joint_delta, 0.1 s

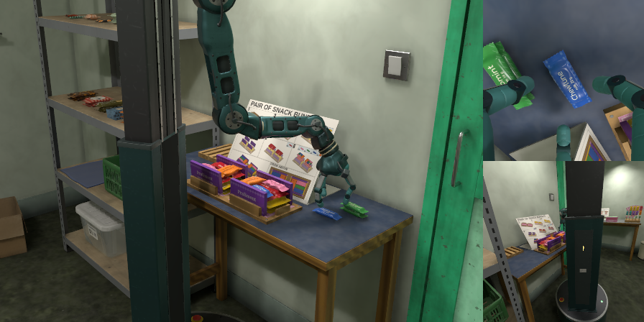R joints -36 2 85 -25 -53 -139, 397 183 57, 0 1 -100, -100 -6 0, 78, tips 0 -47 152, 41 24 152, -41 24 152. Torso joints 824. Base. Camera 614 -1328 730, -30 89 -34, 95 32 1

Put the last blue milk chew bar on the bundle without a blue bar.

R500501493498506504497t500503500i498499500m502499500 B500500500
